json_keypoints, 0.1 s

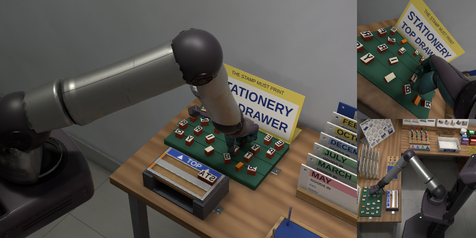R 603 -42 25, 0 0 -100, 91 41 0, 16, tips 15 25 124, 15 68 125, 7 43 74, -10 41 66, -21 39 59. Base. Camera -167 -778 1087, 46 59 -67, 77 -63 -3
{"arm": {"points": [602.9, -41.7, 144.5, 586.5, -49.1, 24.6, 619.0, -34.5, 24.5], "thumb": [15.4, 24.9, 124.0], "index": [15.4, 68.0, 125.2], "middle": [6.7, 43.0, 74.1], "ring": [-10.3, 40.7, 65.6], "little": [-21.1, 39.2, 59.3]}, "base": [0.0, 0.0, 0.000]}

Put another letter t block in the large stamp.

{"arm": {"points": [602.7, -42.4, 142.7, 587.9, -49.1, 22.7, 616.8, -35.9, 22.6], "thumb": [15.4, 28.9, 124.0], "index": [15.4, 64.0, 125.1], "middle": [6.6, 43.1, 74.3], "little": [-20.8, 39.2, 59.5]}, "base": [0.0, 0.1, 0.000]}
